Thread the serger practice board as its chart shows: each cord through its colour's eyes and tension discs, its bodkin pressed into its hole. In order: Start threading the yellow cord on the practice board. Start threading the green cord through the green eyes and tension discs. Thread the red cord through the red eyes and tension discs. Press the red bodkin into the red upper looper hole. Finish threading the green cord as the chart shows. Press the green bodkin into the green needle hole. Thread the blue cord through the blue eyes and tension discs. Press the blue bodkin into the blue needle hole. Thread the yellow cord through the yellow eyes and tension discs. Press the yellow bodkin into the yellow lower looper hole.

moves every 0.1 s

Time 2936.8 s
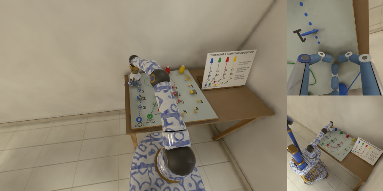C551 R483670412500600500423500563016t500484632i514508633m486507632e519588341 E494551

hold
hold
hold
hold
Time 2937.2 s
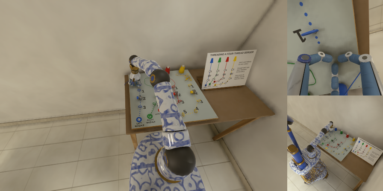C551 R483670412500600500423500563016t500484632i514508633m486507632e519588341 E494551

hold
hold
hold
hold
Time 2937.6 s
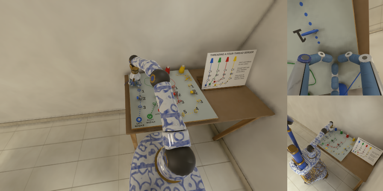C551 R483670412500600500423500563016t500484632i514508633m486507632e519588341 E494551

hold
hold
R500494500
R500489500
